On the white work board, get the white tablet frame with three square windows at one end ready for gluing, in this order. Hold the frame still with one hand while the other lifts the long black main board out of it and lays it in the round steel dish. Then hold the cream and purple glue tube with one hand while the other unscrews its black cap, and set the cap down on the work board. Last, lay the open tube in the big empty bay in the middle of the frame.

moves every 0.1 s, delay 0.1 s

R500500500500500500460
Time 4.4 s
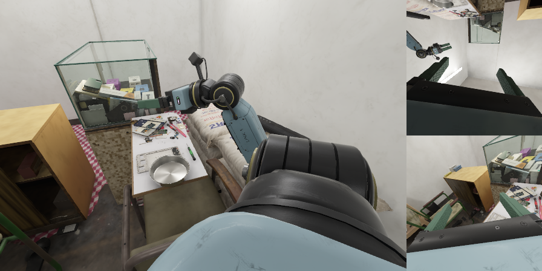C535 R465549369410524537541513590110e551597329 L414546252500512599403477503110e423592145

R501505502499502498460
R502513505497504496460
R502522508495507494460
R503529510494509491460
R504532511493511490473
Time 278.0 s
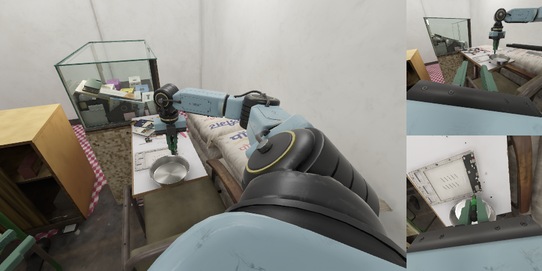C535 R470610389500600500587500549012e539555360 L410589295518500598595526483030e448612188

R500501499500453500500
R500501499500453500500
R500502500500453500500
R500502500500453500500
R500501500500453501500
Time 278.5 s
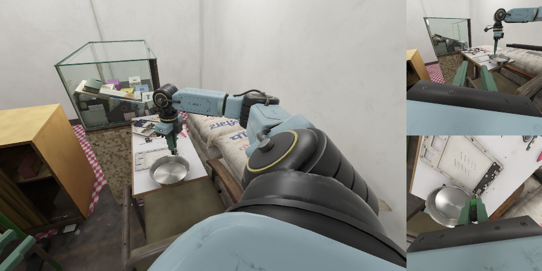C534 R470610389500600500525500597012e539554360 L410589295518500598595526483030e448612188

R500502500500453500500
R500502500500453500500
R500502500500453500500
R500502500499453500500
R500503500499453500500
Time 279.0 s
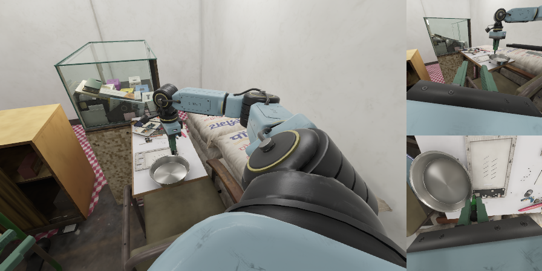C535 R470610389500600500441500581012e539553360 L410589295518500598595526483030e448612188

R500503500500453500500
R500502500500453500500
R500503500500453500500
R500503500500453500500
R500503500500453500500
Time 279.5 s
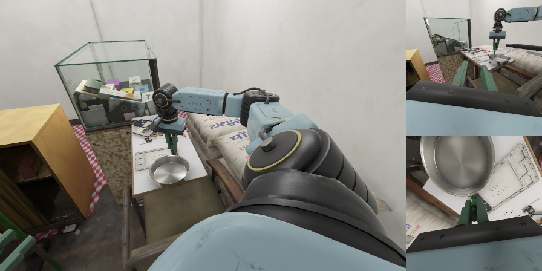C534 R470610389500600501400500496012e539553360 L410589295518500598595526483030e448612188

R500503500500453500500
R500502500500453500500
R500502500500453500500
R500503500500453500500
R500503500500460500500
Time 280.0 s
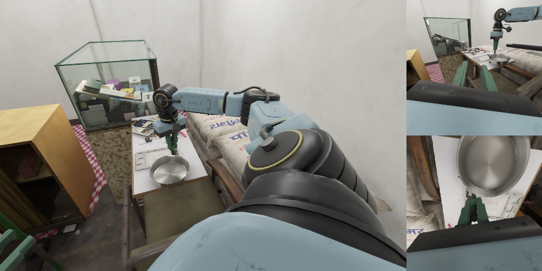C534 R470610389500600500433500425012e539552360 L410589295518500598595526483030e448612188

R500503500500478500500
hold
hold
R500496500
R500493500
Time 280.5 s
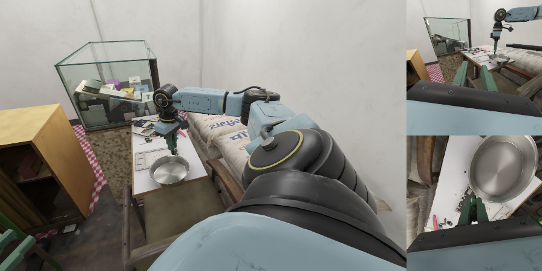C535 R470609389500600500449500414012e539552360 L410589295518500598595526483030e448612188

R500493500
R500497500500504500500
R500499500500523500500
R500500500500543500500
R500500500500552500500
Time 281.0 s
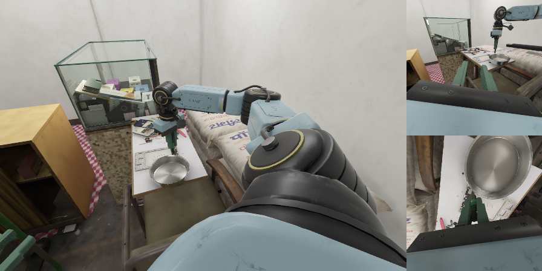C535 R470607389500600501424500436012e539552360 L410589295518500598595526483030e448612188

R500500500500554500500
R500500500500554500500
R500500500499554500500
R500500500499554500500
R500500500500554500500
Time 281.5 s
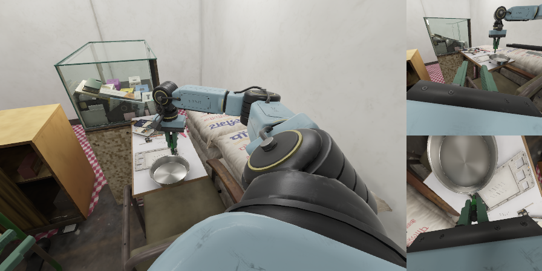C535 R470607389500600500405500532012e539552360 L410589295518500598595526483030e448612188

R500500500500554499500
R500500500500554499500
R500501500500554500500
R500500500500554500500
R500500500500554500500
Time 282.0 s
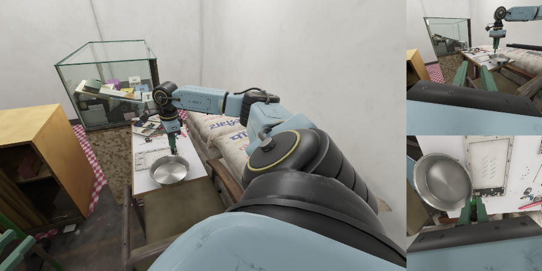C535 R470607389500600500477500597012e539553360 L410589295518500598595526483030e448612188

R500500500500554500500
R500500500500554500500
R500500500500555500500
R500500500500554500500
R500500500499554500500
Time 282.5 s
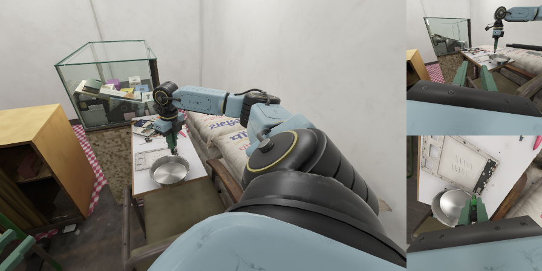C535 R470608389500600500572500570012e539554360 L410589295518500598595526483030e448612188

R500500500499554500500
R500500500500554499500
R500500500500553499500
R500500500500554500500
R500500500500554500500
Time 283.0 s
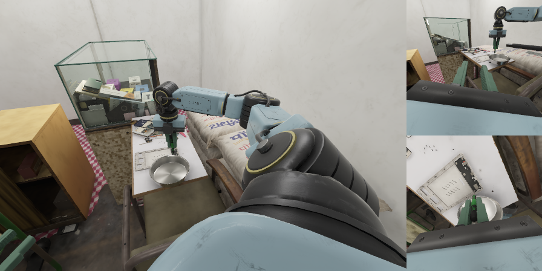C535 R470608389499600500597501476012e539555360 L410589295518500598595526483030e448612188

R500500500499555500500
R500500500499554500500
R500500500500554499500
R500500500500553499500
R499500500500550500500
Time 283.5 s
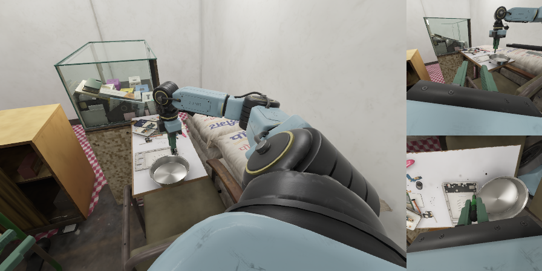C535 R470608389500600501529500404012e539556359 L410589295518500598595526483030e448612188

R500500500500531500500
R500500500500511500500
hold
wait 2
R500503499
R500505499
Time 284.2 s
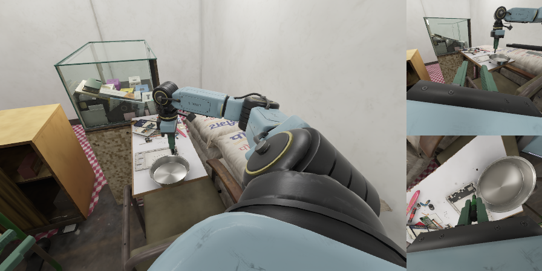C535 R470608389500600501502501400012e539557359 L410589295518500598595526483030e448612188

hold
R500500500
hold
R500500500
hold
R501501500
hold
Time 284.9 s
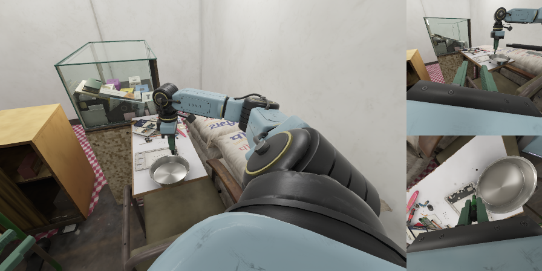C535 R470609389500600501502501400012e539557359 L410589295518500598595526483030e448612188

R500500500
hold
hold
R500501500
hold
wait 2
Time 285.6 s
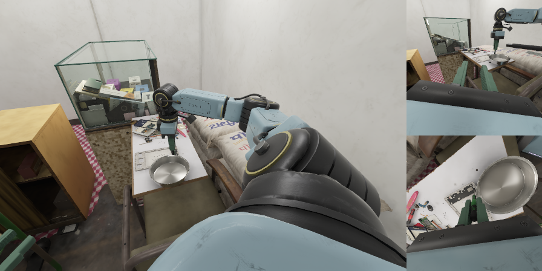C535 R470609389500600501502501400012e539557359 L410589295518500598595526483030e448612188

R500501500
hold
hold
hold
hold
R500501500
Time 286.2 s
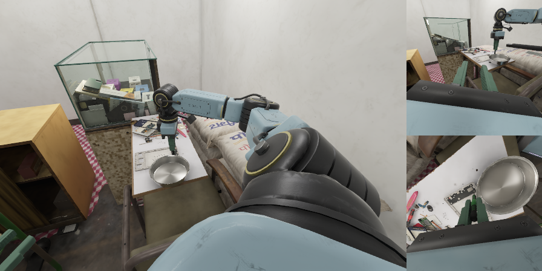C535 R470609389500600501502501400012e539557359 L410589295518500598595526483030e448612188

hold
hold
R500501500500490500500
R500502500500471500500
R500502500500457500500
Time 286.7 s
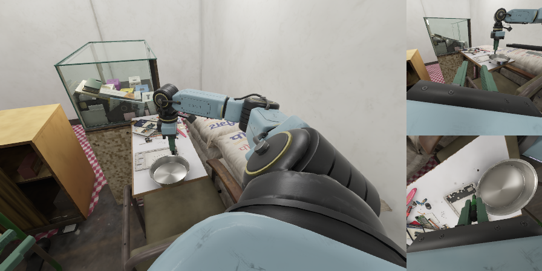C535 R470610389500600501522501402012e539557359 L410589295518500598595526483030e448612188

R500502500500453500500
R500502500500453500500
R500501500500452500500
R500501500500452500500
R500502500500453500500
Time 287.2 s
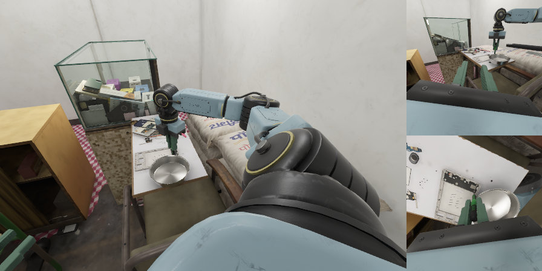C535 R470609389500600500590500456012e539556359 L410589295518500598595526483030e448612188

R500502500500453500500
R500501500500453500500
R500501500500453501500
R500501500500453501500
R499502500500452500500
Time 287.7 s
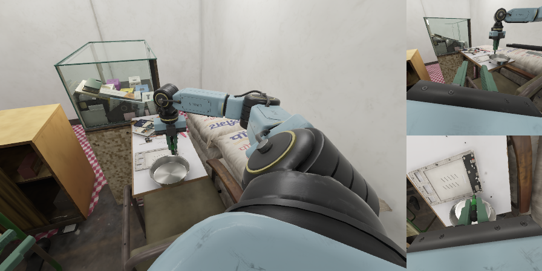C535 R470609389500600500591500541012e539555360 L410589295518500598595526483030e448612188

R499502500500453500500
R500502500500453500500
R500501499500453501500
R500502499500453500500
R500502500499454500500
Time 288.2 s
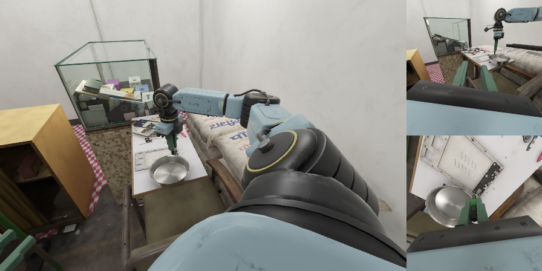C535 R470610389500600500525500597012e539554360 L410589295518500598595526483030e448612188

R500502500499453500500
R500502500500453500500
R500502499500453500500
R500502500500453500500
R500503500499453500500
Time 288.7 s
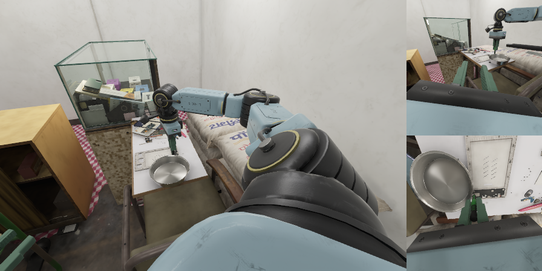C535 R470609389500600500441500580012e539553360 L410589295518500598595526483030e448612188

R500503500499453500500
R500502500500453500500
R500503499500453500500
R500503500500453500500
R500503500500453500500
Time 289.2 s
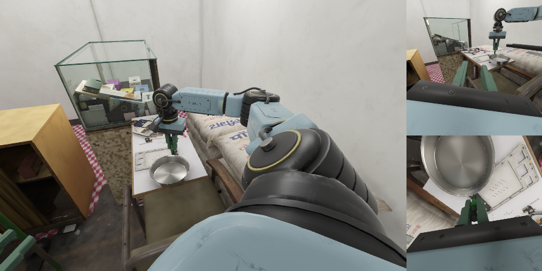C534 R470610389500600501400500504012e539553360 L410589295518500598595526483030e448612188

R500503500500453500500
R500503500500453500500
R500503500500453500500
R500503500500453500500
R500502500500460500500
